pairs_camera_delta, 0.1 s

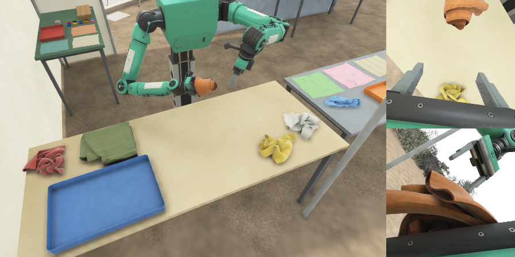R 86 -212 1176, 86 5 -50, -41 -52 -75, 4. L 194 -232 1085, -22 60 77, 42 -66 63, 90. Base. Camera 1870, -2 -70 -72

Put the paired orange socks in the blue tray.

R: position x=+0 y=+1 z=+0 rotation rx=+0.2 ry=+0.0 rz=-0.1 grip=-4 | L: position x=+0 y=+1 z=+0 rotation rx=+0.0 ry=+0.0 rz=+0.0 | base forward=+1 left=-6 turn_left=-0.1
